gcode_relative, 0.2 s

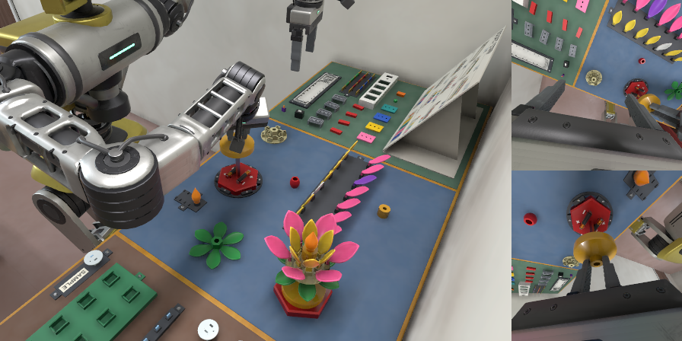R 312 84 150, -28 42 -87, -83 -55 1, 22. L 388 308 260, 0 0 -100, 0 -100 0, 110. Base. Camera 607 -522 633, -28 69 -66, 92 39 1

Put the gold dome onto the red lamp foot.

T1 G91 G1 X-0.1 Y0.0 Z-39.8 A0.0 B0.0 C0.0 S17.7
